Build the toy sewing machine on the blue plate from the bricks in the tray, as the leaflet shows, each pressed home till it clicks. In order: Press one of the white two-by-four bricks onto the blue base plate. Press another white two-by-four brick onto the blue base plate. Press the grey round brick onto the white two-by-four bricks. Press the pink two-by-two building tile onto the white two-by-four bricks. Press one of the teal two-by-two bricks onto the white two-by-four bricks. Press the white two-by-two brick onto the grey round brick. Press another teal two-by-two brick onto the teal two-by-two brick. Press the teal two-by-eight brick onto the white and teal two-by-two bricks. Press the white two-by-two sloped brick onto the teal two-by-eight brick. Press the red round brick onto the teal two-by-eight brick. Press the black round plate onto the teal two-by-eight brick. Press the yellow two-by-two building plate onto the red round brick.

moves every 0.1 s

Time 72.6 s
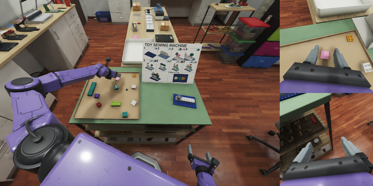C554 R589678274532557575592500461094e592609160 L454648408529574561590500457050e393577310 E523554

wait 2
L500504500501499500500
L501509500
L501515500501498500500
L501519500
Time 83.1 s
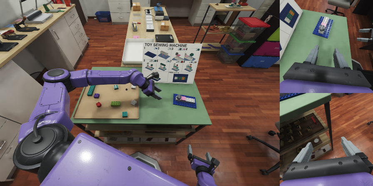C554 R589678274532557575592500461094e592609160 L531635347573568497495501400050e415580325 E523554

L433504479499494497500
L435505476499494497500
L436506474500494497500
L437506471500494497500
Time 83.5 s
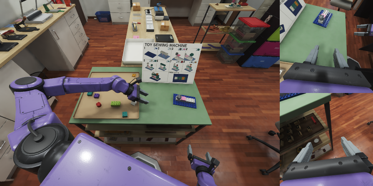C554 R589678274532557575592500461094e592609160 L510637339576565502502501400050e395578312 E523554

L438507469500495497500
L439509467499495497500
L443511468500496497500
L448513470500496498500
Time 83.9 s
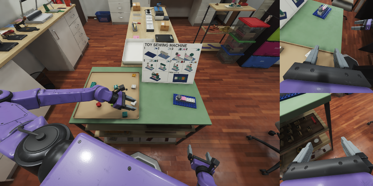C554 R589678274532557575592500461094e592609160 L491639329578563506508501400050e381573292 E523554

L456515475500497498500
L464516479
L474517486
L483517491499499500500
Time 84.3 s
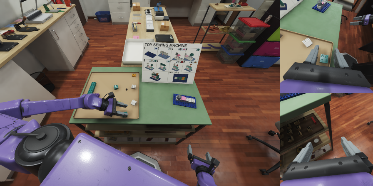C554 R589678274532557575592500461094e592609160 L480644323578561508510501400050e376569279 E523554

L491514495
L496509498
L499505499500500500500
hold
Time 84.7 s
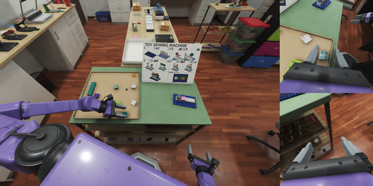C554 R589678274532557575592500461094e592609160 L478647322578562508510500401050e375570278 E523554

hold
hold
hold
L500503502500500500493
L501507503
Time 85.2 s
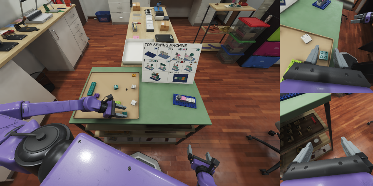C554 R589678274532557575592500461094e592609160 L478648322578562508510500401043e375570278 E523554

L501511504
L501513503
L500514502
L500512501
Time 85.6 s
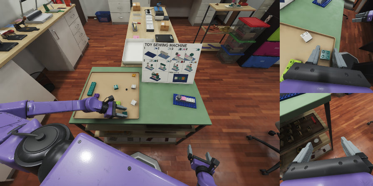C554 R589678274532557575592500461094e592609160 L478652323578561508510500401043e376571281 E523554

L500509500
L500506500
hold
hold
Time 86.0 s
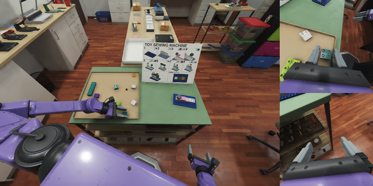C554 R589678274532557575592500461094e592609160 L478654323578561508510500401043e377572282 E523554

hold
L500500500500500500460
L500500500500500500460
L500500500500500500460
hold
L500500500500500500462
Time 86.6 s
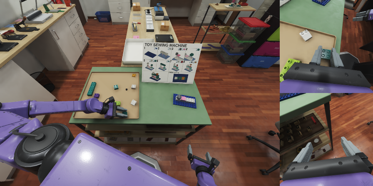C554 R589678274532557575592500461094e592609160 L478654323578561508510500401030e377572282 E523554

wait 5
L500491500
L501481501
L509469505500501500500
L520463510500502500500
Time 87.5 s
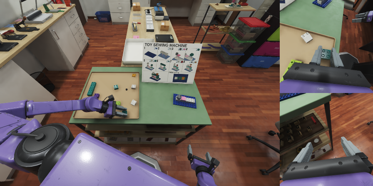C554 R589678274532557575592500461094e592609160 L479649324578562508510500401030e376571280 E523554

L535464517500504500500
L547469524500504500500
L556476529500505500500
L560481531500505500500
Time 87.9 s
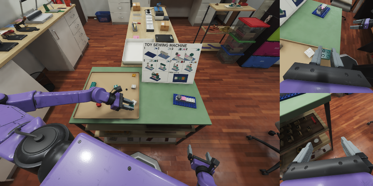C554 R589678274532557575592500461094e592609160 L492639330579562504505500400030e380573291 E523554

L562485530501505500500e539514559
L563488529501505500500e544515556
L565490527501505500500
L566491525500506499500
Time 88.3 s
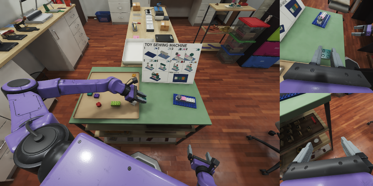C554 R589677274532557575592500461094e592609160 L512635340578562499499500400030e394577310 E523554

L567492522500506499500
L568493519500506499500
L568495516501506500500
L569496514501506500500
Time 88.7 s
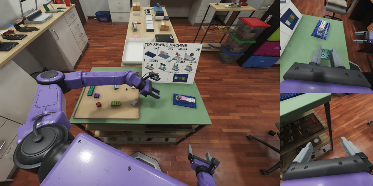C554 R589677274532557575592500461094e592609160 L533632346578562493492499400030e413580324 E523554

L570497511501506500500
L570498508501506500500
L570500505501505500500
L570501504501505500500
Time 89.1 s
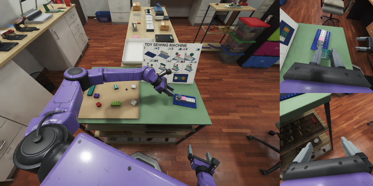C554 R589677274532557575592500461094e592609160 L556632349577562488485500401030e435583331 E523554

L567503503500504499500
L562506502500504499500
L553510502
L544512501501502500500
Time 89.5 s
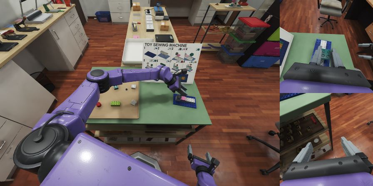C554 R589677274532557575592500461094e592609160 L576633350577562484480499402030e456586330 E523554

L531514501
L519515501
L509513501
L503510501
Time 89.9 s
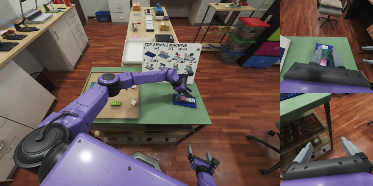C554 R589677274532557575592500461094e592609160 L585637350577562483479500402030e466588328 E523554

hold
hold
L500501500
hold
hold
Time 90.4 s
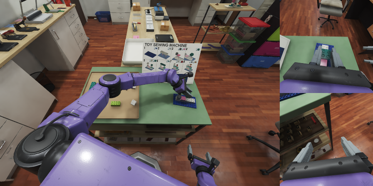C554 R589677274532557575592500461094e592609160 L585639351577562484479500402030e467589327 E523554

L504501499
L508502499
L514506497
L519509496
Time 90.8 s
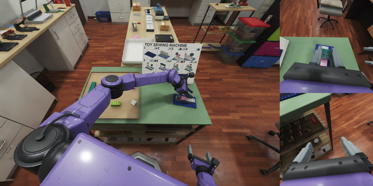C554 R589677274532557575592500461094e592609160 L588640350577562483479500402030e469590326 E523554

L522514496
L523516496
L520516497
L515513497500500499500
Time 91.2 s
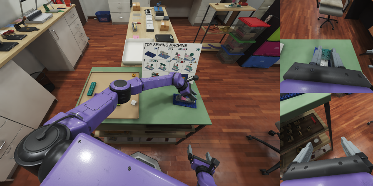C554 R589677274532557575592500461094e592609160 L595645349577562483479500402030e479592321 E523554

L509510498
L504507499
hold
L500503500
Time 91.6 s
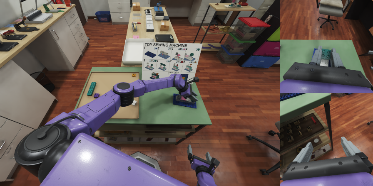C554 R589677274532557575592500461094e592609160 L596647349577561483479500402030e482593319 E523554

L500504500
L500505500
L500508500
L500513500
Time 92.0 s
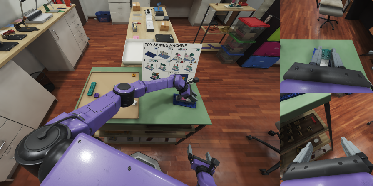C554 R589677275532557576592500461094e592609160 L597647349578561483479500402030e483594319 E523554

L500517500
L500520500
L499520500500500502500
hold
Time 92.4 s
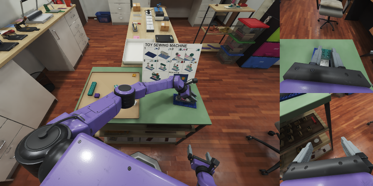C554 R590677275532557576592500461094e593610161 L597649349579559483479501402030e484595318 E523554

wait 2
L501509501
L501503501
L501501501
L501501500500500502514
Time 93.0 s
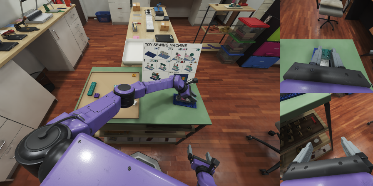C554 R589677275532557576592500461094e592609160 L597649349578560483479500402030e483595318 E523554

hold
hold
hold
L499498500
